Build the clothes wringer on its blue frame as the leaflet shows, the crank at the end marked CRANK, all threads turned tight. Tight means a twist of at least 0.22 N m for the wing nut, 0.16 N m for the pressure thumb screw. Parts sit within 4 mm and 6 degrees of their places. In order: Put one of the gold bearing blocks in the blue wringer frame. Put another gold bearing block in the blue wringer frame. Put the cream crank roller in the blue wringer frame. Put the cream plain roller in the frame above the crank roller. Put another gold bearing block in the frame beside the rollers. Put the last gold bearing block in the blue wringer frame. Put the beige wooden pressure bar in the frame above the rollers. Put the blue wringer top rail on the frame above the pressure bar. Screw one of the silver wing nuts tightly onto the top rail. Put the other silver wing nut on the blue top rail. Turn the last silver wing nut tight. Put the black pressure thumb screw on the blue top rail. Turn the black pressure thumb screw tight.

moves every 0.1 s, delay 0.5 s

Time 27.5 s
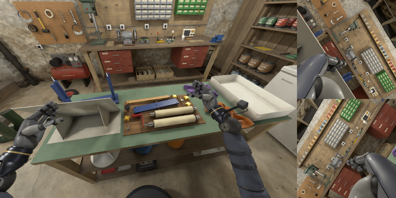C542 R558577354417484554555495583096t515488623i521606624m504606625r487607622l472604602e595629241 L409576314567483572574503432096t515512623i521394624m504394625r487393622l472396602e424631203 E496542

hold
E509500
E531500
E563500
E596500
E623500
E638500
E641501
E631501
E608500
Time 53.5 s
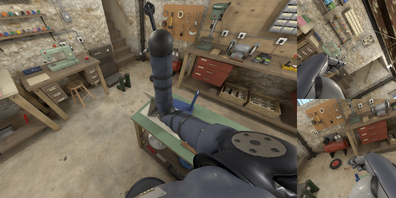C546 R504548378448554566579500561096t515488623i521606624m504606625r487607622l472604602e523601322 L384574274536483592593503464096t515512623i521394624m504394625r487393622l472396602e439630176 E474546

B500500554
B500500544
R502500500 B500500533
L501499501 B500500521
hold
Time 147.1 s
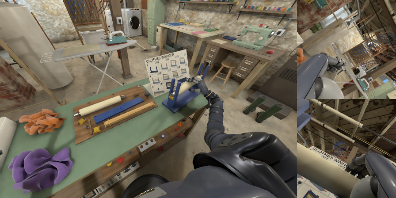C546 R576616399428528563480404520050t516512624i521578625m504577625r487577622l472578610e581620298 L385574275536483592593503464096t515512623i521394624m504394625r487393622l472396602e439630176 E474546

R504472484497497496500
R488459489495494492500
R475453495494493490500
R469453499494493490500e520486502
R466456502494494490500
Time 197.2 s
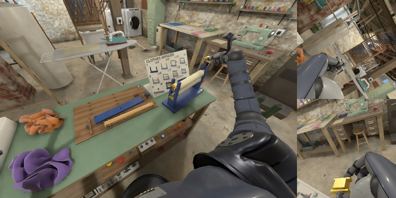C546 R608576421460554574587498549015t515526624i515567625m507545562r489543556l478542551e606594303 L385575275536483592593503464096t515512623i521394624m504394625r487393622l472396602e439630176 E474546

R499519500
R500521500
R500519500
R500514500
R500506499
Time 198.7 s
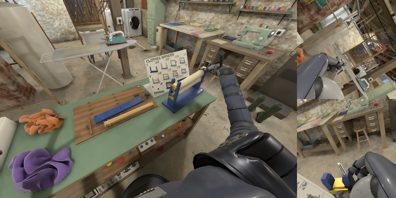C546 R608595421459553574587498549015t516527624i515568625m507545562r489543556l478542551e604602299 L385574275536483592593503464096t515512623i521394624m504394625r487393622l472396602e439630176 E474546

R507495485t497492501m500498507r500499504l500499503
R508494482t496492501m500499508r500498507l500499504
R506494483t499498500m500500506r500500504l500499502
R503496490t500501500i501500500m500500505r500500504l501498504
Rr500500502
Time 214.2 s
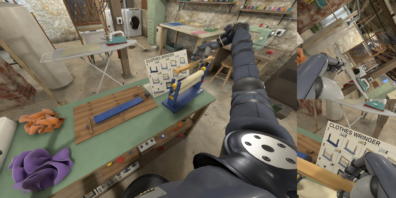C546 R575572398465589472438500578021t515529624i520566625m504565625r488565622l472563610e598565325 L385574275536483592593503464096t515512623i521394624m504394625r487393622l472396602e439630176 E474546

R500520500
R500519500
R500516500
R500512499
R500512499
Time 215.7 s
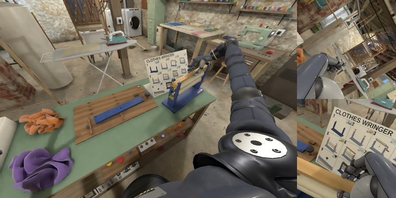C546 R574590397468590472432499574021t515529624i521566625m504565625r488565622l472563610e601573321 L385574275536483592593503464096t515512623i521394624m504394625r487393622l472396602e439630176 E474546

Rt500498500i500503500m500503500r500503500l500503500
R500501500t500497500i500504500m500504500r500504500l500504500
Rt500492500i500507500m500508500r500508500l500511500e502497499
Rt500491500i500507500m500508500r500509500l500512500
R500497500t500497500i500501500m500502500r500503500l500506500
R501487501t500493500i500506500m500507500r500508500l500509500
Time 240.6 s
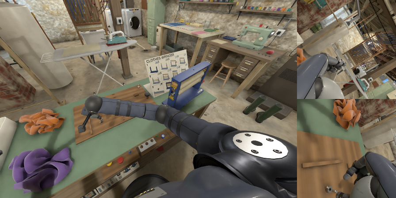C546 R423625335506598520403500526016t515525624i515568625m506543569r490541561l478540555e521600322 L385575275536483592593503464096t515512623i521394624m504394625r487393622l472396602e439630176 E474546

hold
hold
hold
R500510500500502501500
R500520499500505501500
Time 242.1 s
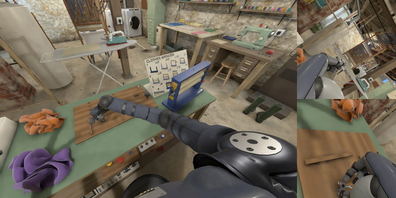C546 R423641337500600500405500531005t515532624i516561625m506543574r490540566l479539559e524607317 L385575275536483592593503464096t515512623i521394624m504394625r487393622l472396602e439630176 E474546

R501500500i501492498m500500497r500500497l501500497
R501490500m500500497
R502478500m500500497r500500497
R508466503m500500497r500500497l500500498
R518461506e512487515
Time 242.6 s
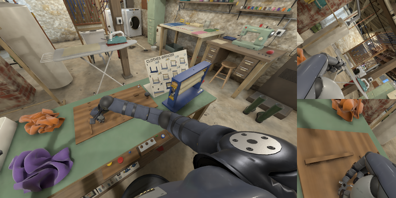C546 R423641337499600500405499531003t515534624i516560625m507544571r490540563l479539557e525608317 L385575275536483592593503464096t515512623i521394624m504394625r487393622l472396602e439630176 E474546

R529462509500501500500m500500497r500501497l500501498e522488517
R539467512
R544472514m500500497l500501499
R547476514
R548479514499501500500m500501498r499501499l500501499
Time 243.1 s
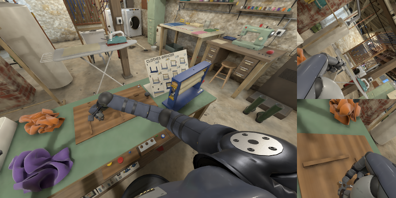C546 R426631338499600500405499531003t515533624i516559625m507544567r491540559l479539554e527604321 L385575275536483592593503464096t515512623i521394624m504394625r487393622l472396602e439630176 E474546

R548479515
R548479515500501500500
R548478515500502499500
R548478514499503499500r500502499l500501500
R547477514
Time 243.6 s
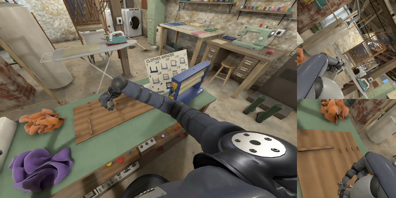C546 R448615345499600501405499532003t515533624i516559625m507544564r491541557l479540552e545600328 L385574275536483592593503464096t515512623i521394624m504394625r487393622l472396602e439630176 E474546

R547478515500503500500
R547478515500504500500
R547477514500504499500
R547477514499504499500
R546476514499505499500
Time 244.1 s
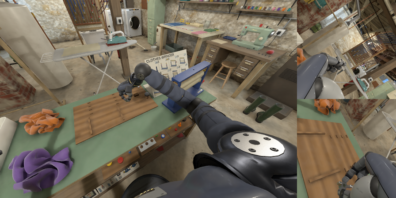C546 R474603352499600500407499536004t515533624i516559625m507545563r490542556l478541551e566595329 L385574275536483592593503464096t515512623i521394624m504394625r487393622l472396602e439630176 E474546

R547476513500506499500
R547476513500507500500
R547476512500508500500
R546475511499510499500
R546476511499511499500
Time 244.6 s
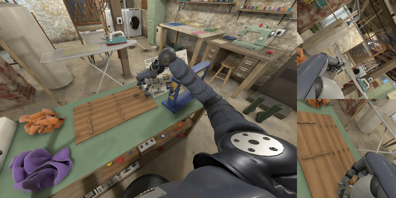C546 R499591360499600500409499542004t515533624i516559625m507545563r490543556l478542551e584587327 L385574275536483592593503464096t515512623i521394624m504394625r487393622l472396602e439630176 E474546

R545478514500512499500
R541483517500512499500
R526494518500509500500
R511505517500505500500
R502507511
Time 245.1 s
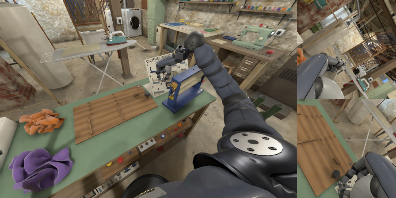C546 R525577367500600500417500556004t515533624i516559625m507545563r490543556l478542551e599577321 L385574275536483592593503464096t515512623i521394624m504394625r487393622l472396602e439630176 E474546

R499503504
hold
hold
R500504500500502500500
R499509501500504500500
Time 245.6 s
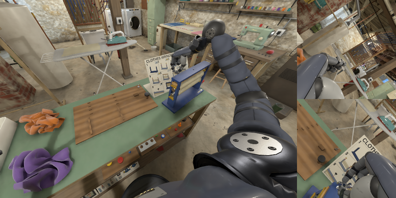C546 R539573376500600500427500568004t515533624i516559625m507545563r490543556l478542551e603574318 L385574275536483592593503464096t515512623i521394624m504394625r487393622l472396602e439630176 E474546

R499511501500504500500
R500510500
R500509499
R500509500
R500506500
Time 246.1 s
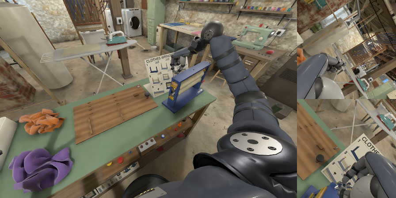C546 R539575376500600500428500570004t515533624i516559625m507545563r490543556l478542551e604575318 L385574275536483592593503464096t515512623i521394624m504394625r487393622l472396602e439630176 E474546

hold
hold
R500500500t500505499i501494498
R499498499t500502500i500498500
R499498498t500499500i500501500
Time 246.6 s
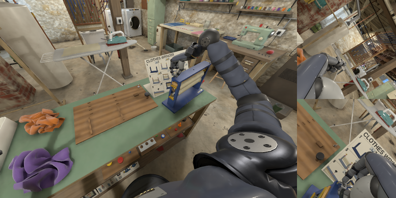C546 R539580376500600500430500572004t516533624i516559625m507545563r490543556l478542551e606576316 L385574275536483592593503464096t515512623i521394624m504394625r487393622l472396602e439630176 E474546

R500498498t500498500i500502500
R501498498t501497500i500503500
R503498498t500495500i499504500
R512499499500499500500t500489500i499512499m500498503r500498504l500498504
R521499500t500491500i500513499m500499503l500499503
R523500494500499500500i501511498m500499508r500498507l501498506
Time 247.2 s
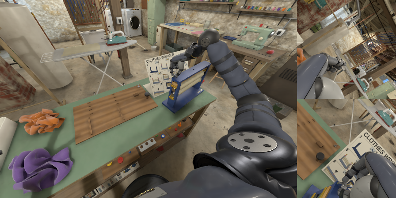C546 R539579376500600500430500572006t515532624i515561626m507545563r490543556l478542551e605576316 L385574275536483592593503464096t515512623i521394624m504394625r487393622l472396602e439630176 E474546

R518500486500498500500i501504499r500500504l500500503
R508500480t500499500m499500506r500500504l500500503
R498500479500499499500i500493500m499500504r500500502l500500502
R487500483500498500500i501491500r500500502
R478500488i503490501m500500502r500500502
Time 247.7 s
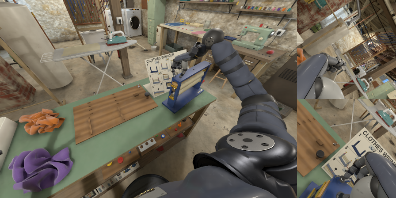C546 R545579375500600500430500571023t515522624i515576625m507544565r490541559l478540554e611573311 L385574275536483592593503464096t515512623i521394624m504394625r487393622l472396602e439630176 E474546

R477500500499497500500i503492501l501500501
R481501512r500499501
R492502520500498500500
R503502521500498500500i499504501l500499501
R513501516
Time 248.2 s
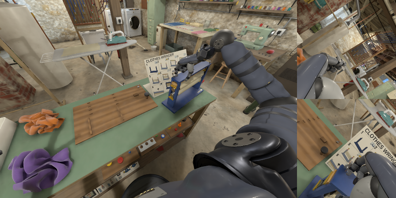C546 R545579367500600501428500569024t515520624i514576624m506543573r490541564l478540558e614570307 L385574275536483592593503464096t515512623i521394624m504394625r487393622l472396602e438630176 E474546

R520501508500499500500i498505500
R523501498500499500500i498502500
R519500488500499500500
R508500481500499500500i499496499
R497499478500498499500i500493499
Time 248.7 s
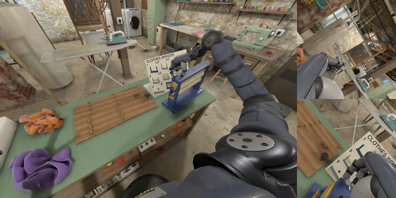C546 R541579374500600500425500567021t515521624i517570626m506544574r490540566l479539559e608574314 L385575275536483592593503464096t515512623i521394624m504394625r487393622l472396602e439630176 E474546

R486499483i501492499
R479500491500498500500
R479501502i501497500
R483501512500498500500
R492501519i500502500
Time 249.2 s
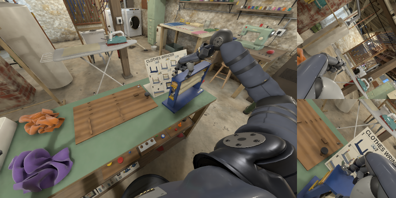C546 R548579370500600500424500565025t515521624i513578626m506544574r490540566l479539560e616568305 L385574275536483592593503464096t515512623i521394624m504394625r487393622l472396602e438630176 E474546

R503501520500498500500i500505501
R513501515i500506501
R521501508500499500500i499506501
R523501498
R519500488500499500500
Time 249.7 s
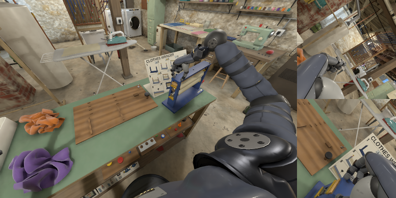C546 R540579370500600500422500563020t515520624i515567625m506544574r490540566l479539560e609573313 L385574275536483592593503464096t515512623i521394624m504394625r487393622l472396602e439630176 E474546

R508499480i499496499
R496499478500499500500i500493499e514485485
R485500483500498500500i501493499
R479500491i502493500
R479500503499498500500
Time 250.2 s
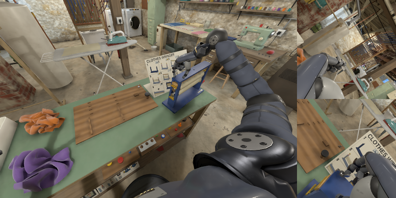C546 R547579374500600500421500561026t515521624i515579626m506544574r490540566l479539560e614570308 L385575275536483592593503464096t515512623i521394624m504394625r487393622l472396602e439630176 E474546

R483501513499498500500
R493501519500498500500i500503501
R504501520500498500500i499505501
R514501514i499506501
R521501507500499500500i498504500
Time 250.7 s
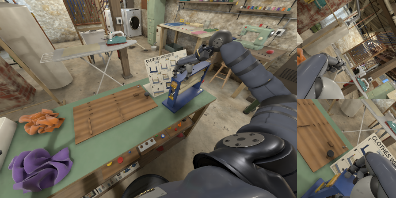C546 R543579368500600501420500559021t515520624i515569625m506544574r490540566l479539560e613570309 L385574275536483592593503464096t515512623i521394624m504394625r487393622l472396602e438630177 E474546

R522501497501499499500
R518500487501499499500
R507500480500499500500
R496499478500498500500i501493499
R485499484i502493499
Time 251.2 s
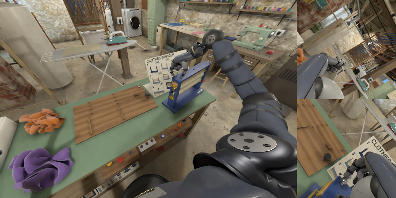C546 R544579375500600500417500556024t515521624i516575626m506544574r490540566l479539560e610572313 L385574275536483592593503464096t515512623i521394624m504394625r487393622l472396602e439630176 E474546

R479500492499498500500i502494500
R479501504499498500500i501498500
R483501514500498500500
R493500519500498500500i500503501
R504498519i500505501
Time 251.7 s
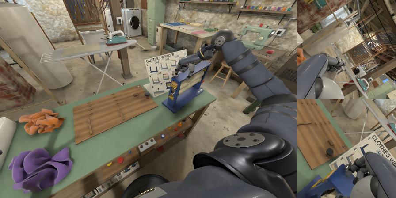C546 R548579369500600501416500555023t515521624i514575625m506544574r490540566l479539560e616567306 L385574275536483592593503464096t515512623i521394624m504394625r487393622l472396602e438630176 E474546

R514496513500499500500i499506501
R520496507500499500500
R516498503i498501500
hold
R502499499i499496500
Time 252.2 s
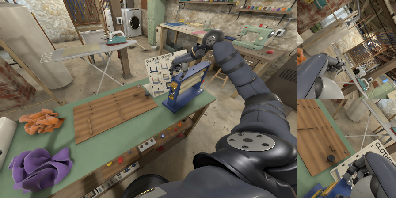C546 R541579373500600500415500552021t515520624i516569625m506544574r490540566l479539560e608573315 L385574275536483592593503464096t515512623i521394624m504394625r487393622l472396602e439630176 E474546

Ri500494499
R501499499500501500500
R503500496500508500500i501493499
R505500493500516500500i501492499
R504500490501520500500
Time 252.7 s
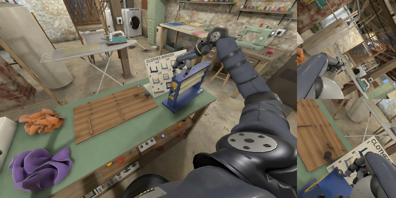C546 R546578376500600500414500551025t515521624i514578626m506544574r490540566l479539560e609572313 L385574275536483592593503464096t515512623i521394624m504394625r487393622l472396602e439630176 E474546

R502500489501520500500i501491499
R500499490500520500500
R499499490499520500500i501490499
R498500489499520500500
R496500488500520500500i501489499
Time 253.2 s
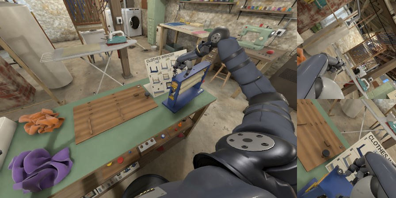C546 R548578374500600500423500564025t515520624i515577625m506544574r490540566l479539560e614568308 L385574275536483592593503464096t515512623i521394624m504394625r487393622l472396602e439630176 E474546

R495499488500520500500i502487499
R493500488500520500500
R491500488499520500500i503483498
R490500488499519499500i503482497
R488500488499515499500i503480497
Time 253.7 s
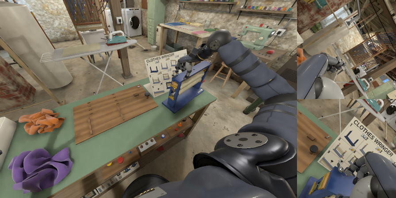C546 R547578370500600500451500587025t515520624i514578626m506544574r490540566l479539560e617564305 L385574275536483592593503464096t515512623i521394624m504394625r487393622l472396602e439629176 E474546

R487500488499511500500i504478496
R489500490500505500500i505475496
Ri505473495
R491499492i505471495
Ri506469494 L497501496
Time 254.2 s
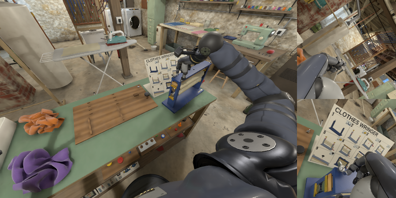C546 R543578367500600500487500599027t515520624i513582626m506544574r490540566l479539560e609570312 L385574275536483592593503464096t515512623i521394624m504394625r487393622l472396602e438629176 E474546

Ri506468494
Ri506467493
Ri506466492
Ri506465491
R492499491i507464491 L498500498
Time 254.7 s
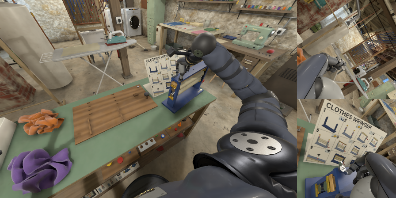C546 R542578366501600501496499600027t515520624i513582626m506544574r490540566l479539560e606571315 L384574275536483592593503464096t515512623i521394624m504394625r487393622l472396602e438629175 E474546

hold
Ri506465490
hold
hold
R497499499i506466490
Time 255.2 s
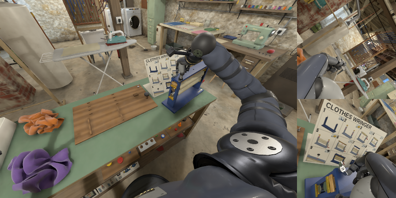C546 R542578366501600501497499600026t515520624i513580625m506544574r490540566l479539560e606571315 L384574274536483592593503464096t515512623i521394624m504394625r487393622l472396602e438629175 E474546

R503496507t500503500i505482497
R502483504t500504500i501498500
R499470498501495501500i499507501e498489505
R497472494505490501500t500503500i498502501e508482496
R498481493508486502500t500507499i499493499m500500498r500500499l500501498
